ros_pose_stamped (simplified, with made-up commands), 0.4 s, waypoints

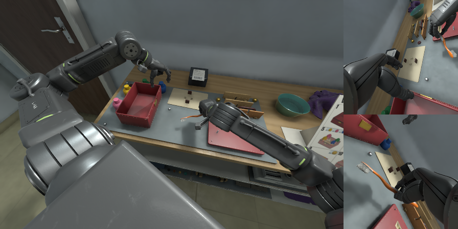R 482 151 862, 28 5 -96, 61 76 22, 6, tips 12 31 105, 20 48 106, 5 49 105, -9 35 47, -18 35 43. L 441 370 958, 0 0 -100, -94 34 0, 66, tips 13 0 104, 20 -77 105, 5 -80 105, -8 -34 56, -18 -33 51. Base. Head 38 52. Camera 112 49 1310, 48 38 -79, 62 -79 0
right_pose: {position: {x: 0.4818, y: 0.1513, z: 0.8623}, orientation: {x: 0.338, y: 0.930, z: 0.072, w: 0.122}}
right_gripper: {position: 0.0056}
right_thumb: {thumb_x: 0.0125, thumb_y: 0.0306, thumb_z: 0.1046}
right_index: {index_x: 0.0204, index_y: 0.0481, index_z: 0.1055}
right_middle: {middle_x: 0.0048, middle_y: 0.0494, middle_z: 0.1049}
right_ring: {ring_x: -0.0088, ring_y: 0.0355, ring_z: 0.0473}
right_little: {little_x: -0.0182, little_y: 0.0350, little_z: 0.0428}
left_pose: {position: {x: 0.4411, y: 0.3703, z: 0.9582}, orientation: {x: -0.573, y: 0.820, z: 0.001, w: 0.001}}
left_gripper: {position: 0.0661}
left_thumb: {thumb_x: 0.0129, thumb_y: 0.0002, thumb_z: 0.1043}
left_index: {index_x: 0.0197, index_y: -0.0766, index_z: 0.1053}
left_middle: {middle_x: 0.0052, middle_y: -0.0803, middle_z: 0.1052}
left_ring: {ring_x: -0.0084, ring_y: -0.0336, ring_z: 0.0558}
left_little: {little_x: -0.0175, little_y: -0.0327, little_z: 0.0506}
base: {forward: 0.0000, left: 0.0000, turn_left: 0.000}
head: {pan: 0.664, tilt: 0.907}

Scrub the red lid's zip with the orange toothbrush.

right_pose: {position: {x: 0.5021, y: 0.0960, z: 0.8903}, orientation: {x: 0.353, y: 0.888, z: 0.139, w: 0.261}}
right_gripper: {position: 0.0000}
right_thumb: {thumb_x: 0.0137, thumb_y: 0.0425, thumb_z: 0.1000}
right_index: {index_x: 0.0190, index_y: 0.0417, index_z: 0.1034}
right_middle: {middle_x: 0.0046, middle_y: 0.0438, middle_z: 0.1025}
right_ring: {ring_x: -0.0089, ring_y: 0.0357, ring_z: 0.0471}
right_little: {little_x: -0.0179, little_y: 0.0350, little_z: 0.0427}
left_pose: {position: {x: 0.4410, y: 0.3706, z: 0.9581}, orientation: {x: -0.573, y: 0.820, z: 0.001, w: 0.001}}
left_gripper: {position: 0.0504}
left_thumb: {thumb_x: 0.0129, thumb_y: -0.0091, thumb_z: 0.1043}
left_index: {index_x: 0.0196, index_y: -0.0686, index_z: 0.1053}
left_middle: {middle_x: 0.0052, middle_y: -0.0723, middle_z: 0.1052}
left_ring: {ring_x: -0.0083, ring_y: -0.0334, ring_z: 0.0550}
left_little: {little_x: -0.0173, little_y: -0.0327, little_z: 0.0504}
base: {forward: -0.0001, left: 0.0001, turn_left: 0.000}
